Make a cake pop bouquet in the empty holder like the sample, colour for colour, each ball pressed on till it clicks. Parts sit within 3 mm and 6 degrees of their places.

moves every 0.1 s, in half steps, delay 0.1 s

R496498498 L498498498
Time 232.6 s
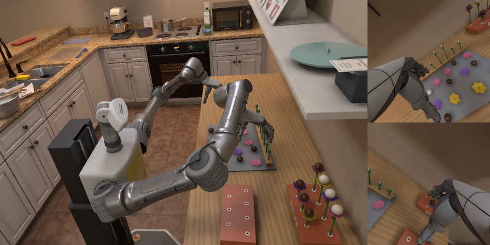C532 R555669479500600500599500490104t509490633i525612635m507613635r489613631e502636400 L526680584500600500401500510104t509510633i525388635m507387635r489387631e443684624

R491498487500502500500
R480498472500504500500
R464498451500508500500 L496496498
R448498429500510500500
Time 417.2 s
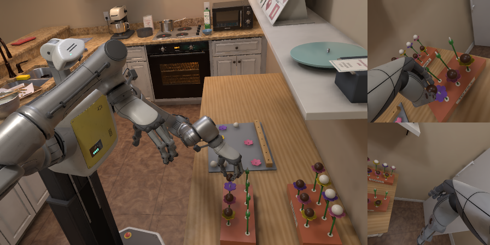C532 R470606393500600500581500441104t509490633i525612635m507613635r489613631e406569334 L527701458500600500413500550019t515469634i526435635m507432635r489453560e475690544

L496524496t496484495
L498520500t496484495
L498514504t496484495
L498508504t496484495
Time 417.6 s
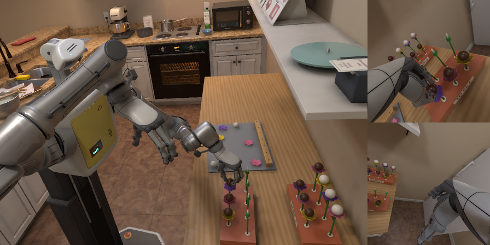C532 R470606393500600500581500441104t509490633i525612635m507613635r489613631e406569334 L527706458500600500413500550019t515469634i526435635m507432635r489453560e473692544

L498502502500500498500t496484495
Lt496484495
Lt496484495
Lt496484495
L496504504t496484495
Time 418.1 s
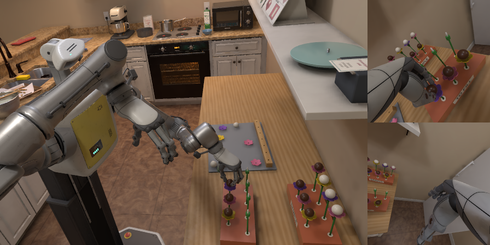C532 R470606393500600500581500441104t509490633i525612635m507613635r489613631e406569334 L527707458500600500413500550019t515469634i526435635m507432635r489453560e473692544

L493510507t495484495
L495514506t495484495
L498516504t495484495
L498518502t495484495
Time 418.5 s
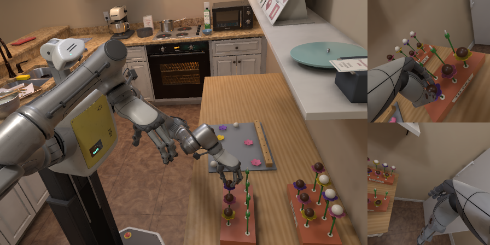C532 R470606393500600500581500441104t509490633i525612635m507613635r489613631e406569334 L526708458501600500413501549019t515469634i526435635m507433635r489453560e471693545

L498524502t495484495
L498530502t495484496m500507498
L498534504t501483496m500508498
L497536506t501483496
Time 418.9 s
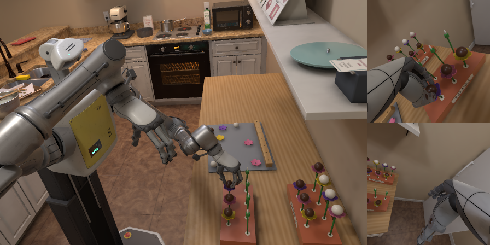C532 R469606393500600500581500441104t509490633i525612635m507613635r489613631e406569334 L526709458502600499413502550019t515470634i526436635m507433634r489453560e470694545

L497532506t501484496i499506498m500506499
L497522506t502483496m500507499
L497512506t502482496i498507498
L497500506t502482496
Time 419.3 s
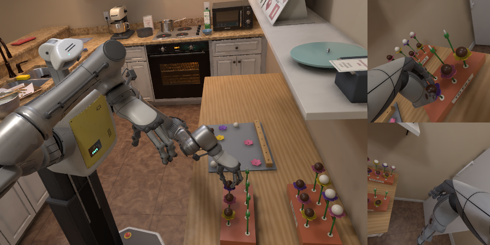C532 R469606393500600500580500441104t509490633i525612635m507613635r489613631e406569334 L527709458502600500413502550019t515470634i526435635m507433634r489453560e471694545

L497488506t502482495
L496478504t501483495m499508497
L496472502t501483495i499509497
L496480502t501483495
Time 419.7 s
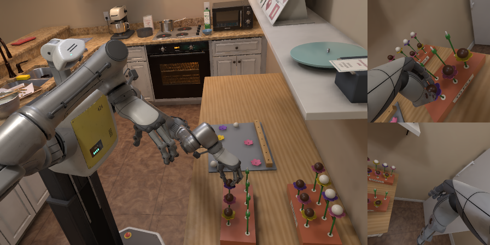C532 R470606393500600500581500441104t509490633i525612635m507613635r489613631e406569334 L526706458501600500413500549019t515469634i526435635m506433635r489453560e472693545

Lt501483495
Lt501483495i498508497
Lt501483495
L500500500500500502500t501485496i498507498m500507497
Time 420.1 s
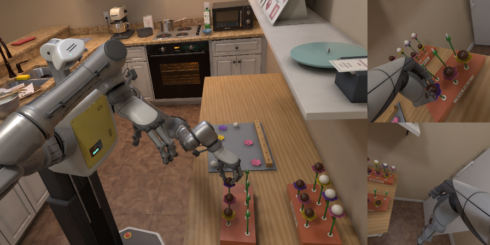C532 R470606393500600500581500441104t509490633i525612635m507613635r489613631e406569334 L526705458501600500413500550019t515469634i526435635m506433635r489453560e472692544

L500506498504500504500t501488497i499505498m500506498
L500512496506500505500t500490498i499504499m500505499
L503514494506500503500t500492498m500504499
L503514494504500502500t500493498i500503499
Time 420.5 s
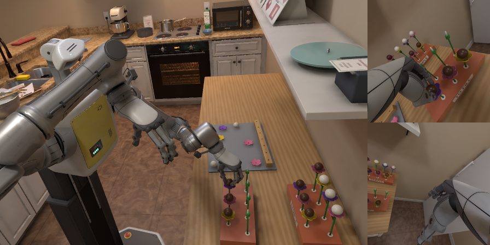C532 R470606393500600500581500441104t509490633i525612635m507613635r489613631e406569334 L527707457498600503413497549020t515470634i525434636m506432635r489453560e474692542

L500508498t500493498r500501501
L498502500t500493498m501504498r500501502
Lt500493499m501503499
Lt500494499i499502500r500501502
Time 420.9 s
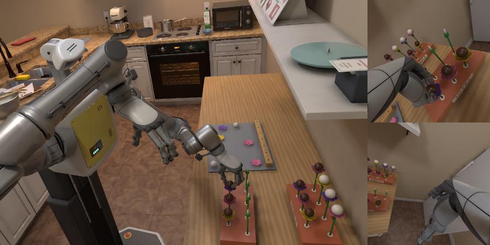C532 R470606393500600500581500441104t509490633i525612635m507613635r489613631e406569334 L527708457497600504413496549021t515471634i526434635m507432635r489454562e474692542

Lt500494499r500501502
Lt500495499m500502499
L498500502t500498500i500501500m500501500r500500499
L498502502t500501500i500500499m500500499r500499498
Li500499499m500499500
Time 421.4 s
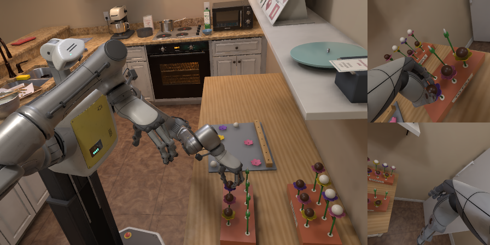C532 R470606393500600500581500441104t509490633i525612635m507613635r489613631e406569334 L527709457497600504413496549023t515472635i526434636m507432635r489455562e474692542

hold
Lt500501500i500498500m500499500
L500496502t500503499i500497500m500497500
L500482502t499506499i500492500m500492500r500501503
L498462502t499507499i500489500m500489500r500501505
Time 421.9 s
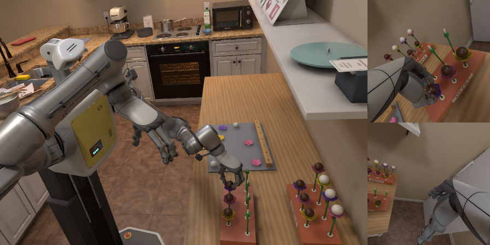C532 R470606393500600500581500441104t509490633i525612635m507613635r489613631e406569334 L527707457497600504413496549031t514476634i526429635m507427635r489454562e474692542

L497444506t499504500i500491500m500492500r500502507
L501434516t500501500r500501506e530472501
L503440538t500499500r500501504
L503454562
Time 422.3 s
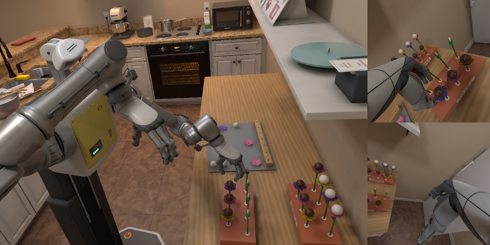C532 R470606392500600500581500441104t509490633i525612635m507613635r489613631e406569334 L528695461498600504413496549043t514480634i526421635m507419635r489456570e479687543

L504478587r500500501
L507496601
L507510609
L507516609
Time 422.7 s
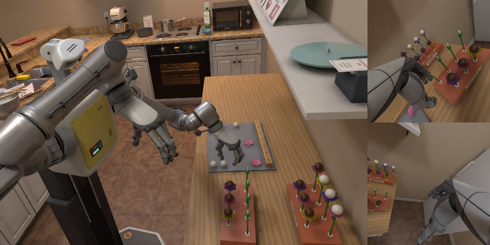C532 R470606393500600500581500441104t509490633i525612635m507613635r489613631e406569334 L529693478497600504413496549043t514479634i526420635m507419635r489456571e476686555

L507520607
L507524605
L507526605
L507526605
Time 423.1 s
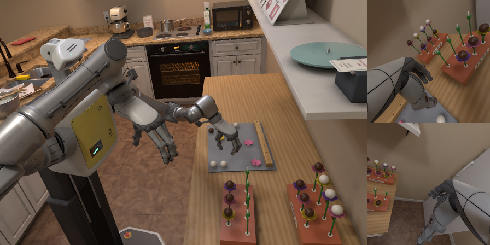C532 R470606393500600500581500441104t509490633i525612635m507613635r489613631e406569334 L530699504497600504413496550043t514479634i526420635m507419635r489456571e461684578

L505526605
L505526603
L507526605502496500500
L507526605500492500500
